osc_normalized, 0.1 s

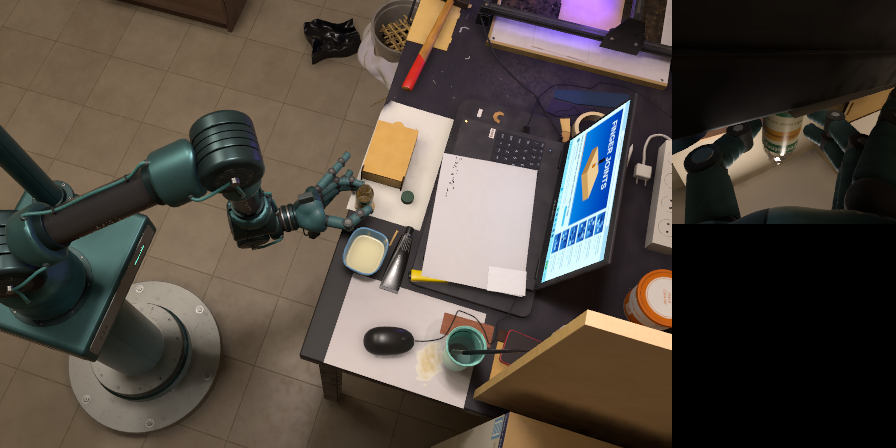R 572 381 38, 84 53 6, -52 84 -15, 43, tips 0 -32 144, 35 97 135, 12 30 147, -12 28 146, -35 96 135. Camera 703 -186 1296, -12 36 -92, 95 30 0

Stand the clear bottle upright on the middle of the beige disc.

[0.000, 0.000, 0.000, 0.000, 0.000, 0.000, 0.27, 0.000, 0.000, 0.000, 0.000, 0.000, 0.000, 0.000, 0.000, 0.000, 0.000, 0.000, 0.000, 0.000, 0.000, 0.000]
